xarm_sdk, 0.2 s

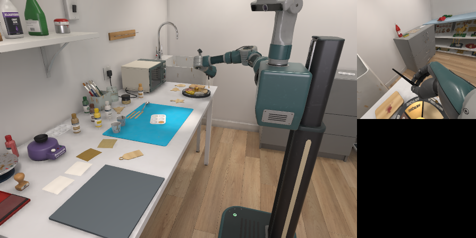R 433 -738 143, 29 -71 -64, -93 -37 0, 4, tips 15 38 124, 23 57 125, 6 56 125, -10 43 56, -22 42 51. Base. Camera 146 957 554, 26 -87 -41, -96 -29 1
arm.set_servo_cartesian([432.7, -738.1, 143.2, -179.8, -50.0, -68.3])
arm.set_gripper_position(32)
arm.move_thumb(14.8, 37.6, 124.5)
arm.move_index(23.3, 56.5, 125.1)
arm.move_middle(5.5, 55.9, 125.3)
arm.move_ring(-9.9, 42.7, 56.1)
arm.move_little(-21.9, 41.6, 50.7)
base.move(0.0, 0.0, 0.0)

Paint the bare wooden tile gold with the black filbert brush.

arm.set_servo_cartesian([433.6, -738.3, 142.6, -179.8, -49.9, -68.3])
arm.set_gripper_position(0)
arm.move_thumb(16.2, 53.6, 118.5)
arm.move_index(21.8, 48.5, 122.1)
arm.move_middle(5.3, 47.8, 121.5)
arm.move_ring(-10.0, 42.9, 56.1)
arm.move_little(-21.6, 41.7, 50.6)
base.move(0.1, 0.1, 0.0)
